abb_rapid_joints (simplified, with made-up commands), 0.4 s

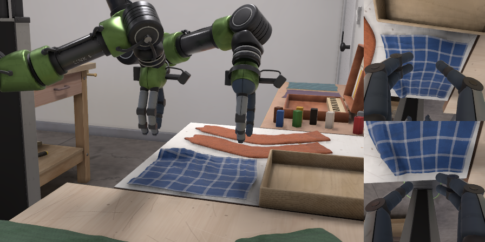R joints -24 -4 117 38 -97 117, 386 -10 925, 0 0 -100, 13 -99 0, 40, tips 0 -29 145, 12 28 147, -12 28 147. L joints -15 22 84 36 -88 117, 588 15 924, 0 0 -100, 13 -99 0, 39, tips 0 29 146, 12 -27 147, -12 -27 147. Torso joints 684. Base. Camera 790 -872 1160, -35 91 -23, 93 36 1
T_ROB_R: MoveAbsJ [-24.3,-3.8,116.8,38.2,-97.1,117.4], v10, fine, tool0;
T_ROB_R: g_MoveTo 39.5;
T_ROB_R: Set_thumb [0.0,-28.7,145.4];
T_ROB_R: Set_index [11.5,27.9,146.8];
T_ROB_R: Set_middle [-11.5,27.9,146.8];
T_ROB_L: MoveAbsJ [-15.4,21.9,83.8,36.3,-88.2,117.1], v10, fine, tool0;
T_ROB_L: g_MoveTo 39.4;
T_ROB_L: Set_thumb [0.0,29.1,145.6];
T_ROB_L: Set_index [11.5,-27.4,146.8];
T_ROB_L: Set_middle [-11.5,-27.4,146.8];
Set_torso [684.3];
Set_base [0.0,0.0,0.0];

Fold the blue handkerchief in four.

T_ROB_R: MoveAbsJ [-24.3,-3.5,117.4,38.2,-97.8,118.0], v20, fine, tool0;
T_ROB_R: g_MoveTo 39.9;
T_ROB_R: Set_thumb [0.0,-28.8,145.4];
T_ROB_R: Set_index [11.5,28.3,146.9];
T_ROB_R: Set_middle [-11.5,28.3,146.9];
T_ROB_L: MoveAbsJ [-15.3,22.0,84.6,36.2,-88.9,117.5], v20, fine, tool0;
T_ROB_L: g_MoveTo 39.3;
T_ROB_L: Set_thumb [0.0,28.6,145.6];
T_ROB_L: Set_index [11.5,-27.6,146.5];
T_ROB_L: Set_middle [-11.5,-27.6,146.5];
Set_torso [672.7];
